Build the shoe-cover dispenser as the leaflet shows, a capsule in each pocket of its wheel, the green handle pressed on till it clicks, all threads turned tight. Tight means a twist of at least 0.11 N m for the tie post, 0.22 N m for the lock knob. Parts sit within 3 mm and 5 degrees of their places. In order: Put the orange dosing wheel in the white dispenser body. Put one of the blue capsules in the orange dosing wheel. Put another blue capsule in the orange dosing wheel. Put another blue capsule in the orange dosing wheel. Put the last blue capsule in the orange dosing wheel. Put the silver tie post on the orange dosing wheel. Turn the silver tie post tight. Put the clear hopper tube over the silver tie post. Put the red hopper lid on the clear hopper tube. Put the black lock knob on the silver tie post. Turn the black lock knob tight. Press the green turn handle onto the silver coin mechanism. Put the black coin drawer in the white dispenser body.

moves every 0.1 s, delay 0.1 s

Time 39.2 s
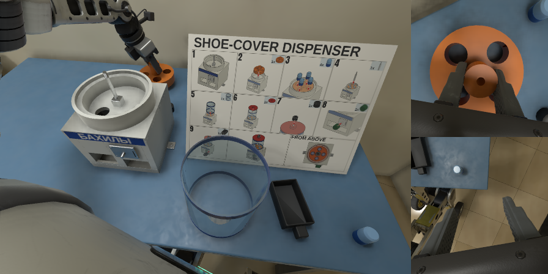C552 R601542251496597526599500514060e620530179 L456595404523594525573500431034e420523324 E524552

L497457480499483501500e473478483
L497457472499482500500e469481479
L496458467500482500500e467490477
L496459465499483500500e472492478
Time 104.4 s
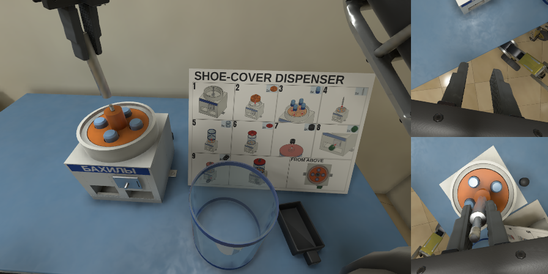C544 R451532332477597511541500591017e534493313 L424535282512598513573500432030e378505220 E480544

R500509500
hold
hold
hold
R501500500
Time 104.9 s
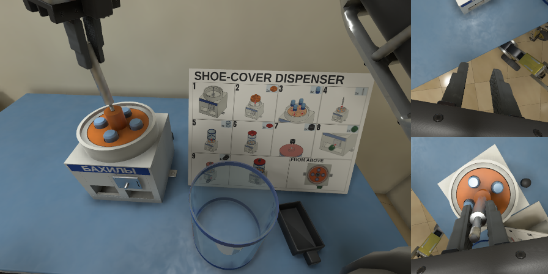C544 R451535332476597511540500592017e534495314 L424535282512598513573500432030e378505220 E480544

R501502500
R500504500
R500505500
R500504500
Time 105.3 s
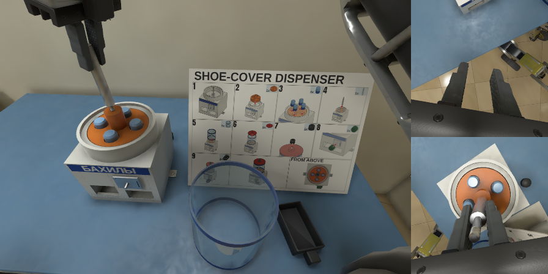C544 R451536332476597511540500592017e535495314 L424535282512598513573500432030e378505220 E480544

R500504501
R500505500
R500505500
R500503500
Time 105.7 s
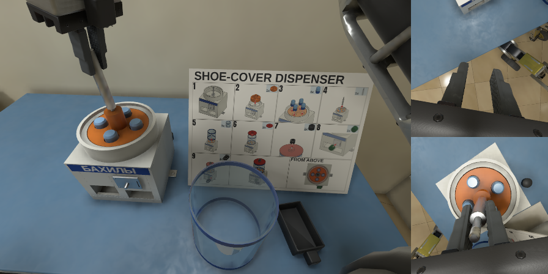C544 R451538332476597510540500592017e535496314 L424535282512598513573500432030e378505220 E480544

hold
hold
R500502500500500500517
hold
hold
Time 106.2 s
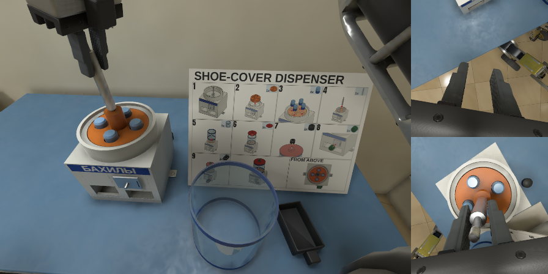C544 R451538332476597510540500592034e535496315 L424535282512598513573500432030e378505220 E480544

hold
R500499500499500498500
R500498500498500496500
R500498499497500493500
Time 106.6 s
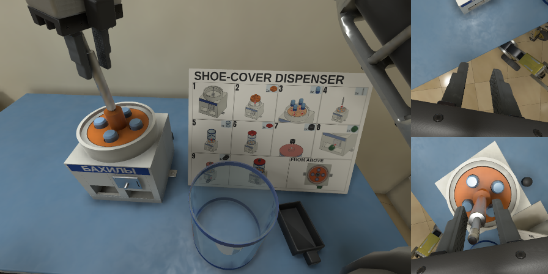C544 R451538332479597509540500592034e533496314 L424535282512598513573500432030e378505220 E480544

R500499499496500490500
R500500500495500489500
R500500499495500489500
R501500499497500491500
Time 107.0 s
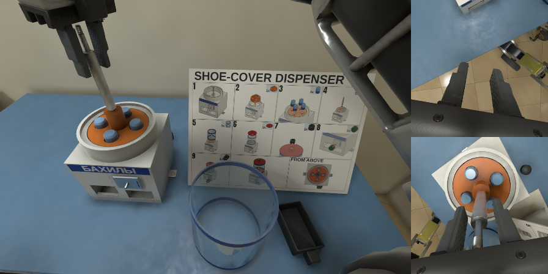C544 R452538332494600502540500592034e523497311 L424535282512598513573500432030e378505220 E480544

R501500499498500494500
R501500500499500497500
R501500500499500498500
hold
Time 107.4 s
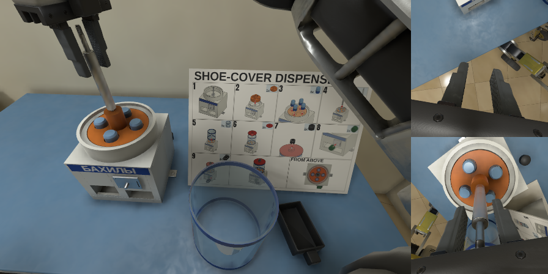C544 R452538331500600500540500592034e519498309 L424535282512598513573500432030e378505220 E480544

R500500500500500500500
R500500500500500500466
hold
hold
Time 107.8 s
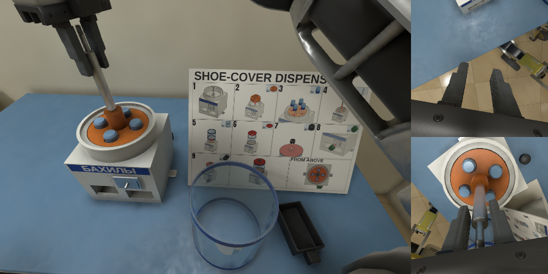C544 R452538331500600500540500592017e519498309 L424535282512598513573500432030e378505220 E480544

hold
R500501500
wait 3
R500501500500521500500
R500502500500541500500
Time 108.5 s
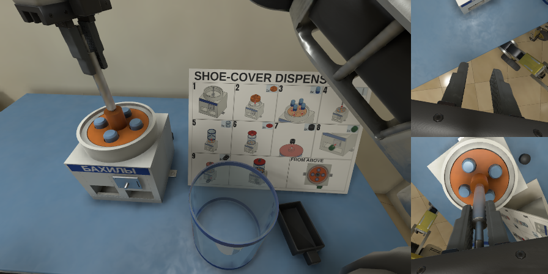C544 R452538331500600500543500590017e519498309 L424535282512598513573500432030e378505220 E480544

R500502500500550500500
R500502500500551500500
R500502500500552500500e501493496
R500502500500552500500
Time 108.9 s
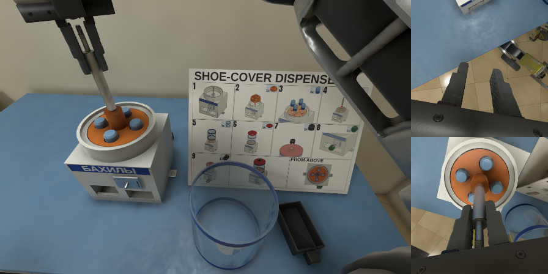C544 R452538331500600500595500531017e519496308 L424535282512598513573500432030e378505220 E480544

R500502500500552500500
R500502500500552500500
R500502500500552499500
R500502500500551499500
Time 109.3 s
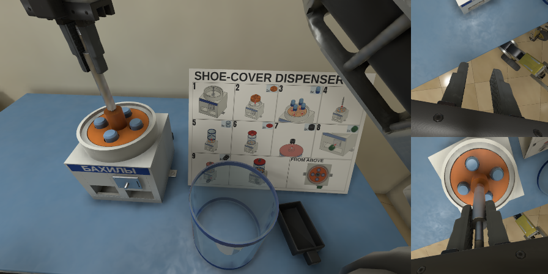C544 R452538331500600500591500458017e519493306 L424535282512598513573500432030e378505220 E480544

R501502500500551500500
R501502500500552500500
R501502500500552499500
R501502500500548499500
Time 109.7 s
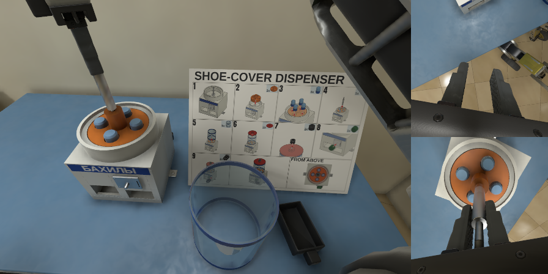C544 R452538331499600500546500411017e519492305 L424535282512598513573500432030e378505220 E480544

R501502500500531499500
hold
hold
hold
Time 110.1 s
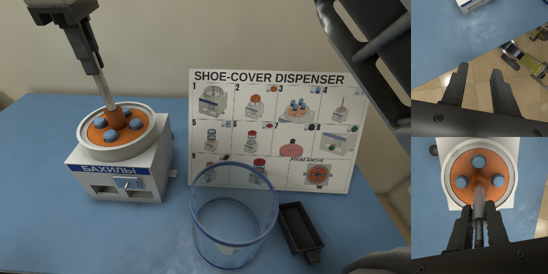C544 R452538331500600500512500401017e518491304 L424535282512598513573500432030e378505220 E480544

R500500500500500500500
hold
hold
hold
R500500500500500500511
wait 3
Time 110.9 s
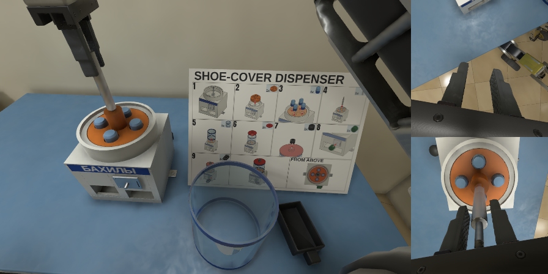C544 R452538331500600500512500401028e518491304 L424535282512598513573500432030e378505220 E480544

R500500500500492500500
R501501500500473500500
R501502500500456500500
R501501500500449500500
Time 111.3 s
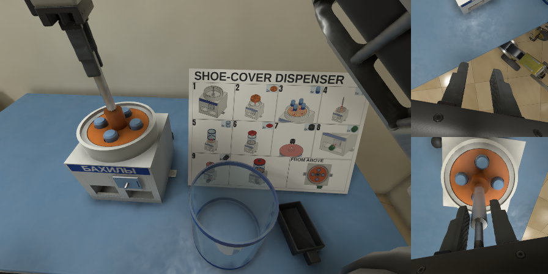C544 R452538331500600500537500407028e518491304 L424535282512598513573500432030e378505220 E480544

R500500500500448500500
R500500500500447500500
R500501500500447500500
R500500500500447500500
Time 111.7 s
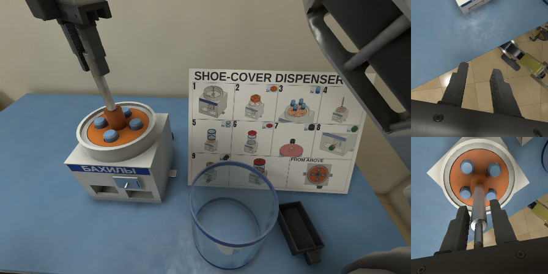C544 R452538331500600500591500459028e519494307 L424535282512598513573500432030e378505220 E480544

R500500500500448500500
R500500500501448500500
R500500500501448500500
R500500500500447500500
